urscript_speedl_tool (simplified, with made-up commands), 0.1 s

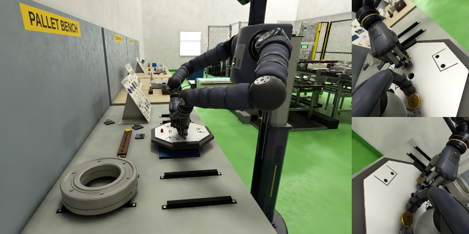R 18 384 1021, -1 100 1, 13 1 -99, 36, tips 15 21 124, 23 73 125, 6 72 125, -10 40 66, -21 40 59. L 31 384 882, 0 100 -1, 29 -1 -96, 36, tips 15 -21 124, 24 -72 125, 7 -72 125, -10 -40 66, -21 -39 59. Base. Camera 463, 0 32 95, 100 0 0

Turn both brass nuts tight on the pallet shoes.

right: speedl(in_tool([-0.006, -0.001, 0.000, -0.03, -0.03, -1.66]), a=5)
right: rq_move(159)
right: set_thumb([0.000, 0.000, 0.000])
right: set_index([0.000, 0.000, 0.000])
right: set_middle([0.000, 0.000, 0.000])
right: set_ring([0.000, 0.000, 0.000])
right: set_little([0.000, 0.000, 0.000])
left: speedl(in_tool([0.004, 0.003, -0.001, -0.05, -0.05, -1.63]), a=5)
left: rq_move(161)
left: set_thumb([0.000, 0.000, 0.000])
left: set_index([0.000, 0.000, 0.000])
left: set_middle([0.000, 0.000, 0.000])
left: set_ring([0.000, 0.000, 0.000])
left: set_little([0.000, 0.000, 0.000])
set_base([0.000, 0.000, 0.00])
